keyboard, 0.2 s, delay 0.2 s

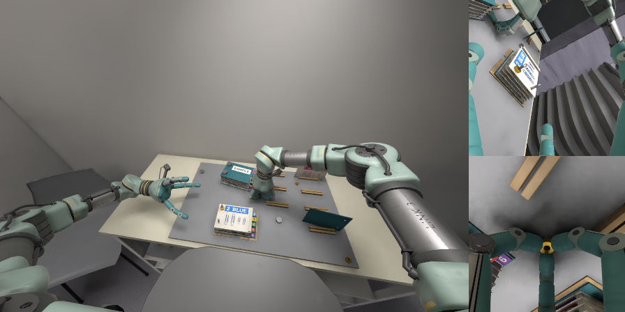R 118 615 412, 0 100 0, 3 0 -100, 12, tips 0 -14 133, 12 7 133, -13 7 133. L -168 497 345, 99 0 -14, 0 -100 0, 142, tips 0 82 146, 70 -40 147, -71 -41 147. Base. Camera 629, 0 67 75, 100 0 0

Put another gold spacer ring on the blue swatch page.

R> a1 r4 e1 x12
